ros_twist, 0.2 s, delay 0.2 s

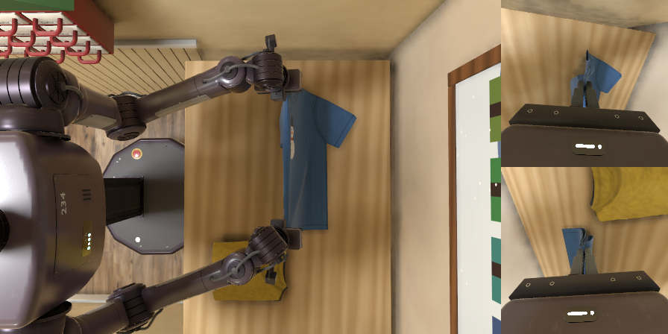R 524 -74 974, 25 0 -97, -97 2 -25, 3. L 530 303 974, 25 -1 -97, 97 -2 25, 4. Base. Camera 457 69 2092, -2 3 -100, 100 -2 -2

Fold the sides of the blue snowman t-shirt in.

right_twist: {linear: {x: -0.039, y: 0.006, z: -0.015}, angular: {x: -0.04, y: -0.03, z: 0.00}}
right_gripper: {position: 0.000}
left_twist: {linear: {x: -0.035, y: -0.003, z: -0.011}, angular: {x: 0.03, y: -0.07, z: 0.00}}
left_gripper: {position: 0.000}
cmd_vel: {linear: {x: 0.000, y: 0.000}, angular: {z: 0.00}}
